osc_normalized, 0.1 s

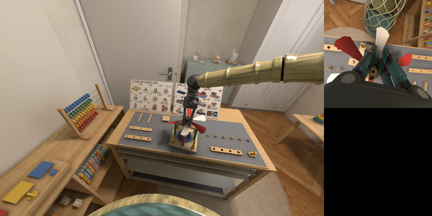R 627 10 238, -42 1 -91, 4 100 -1, 17. Base. Camera 133 24 701, 76 22 -61, 28 -96 0

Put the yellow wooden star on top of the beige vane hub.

[-0.002, -0.002, 0.043, 0.000, 0.000, 0.000, 0.54, 0.000, 0.000, 0.000]
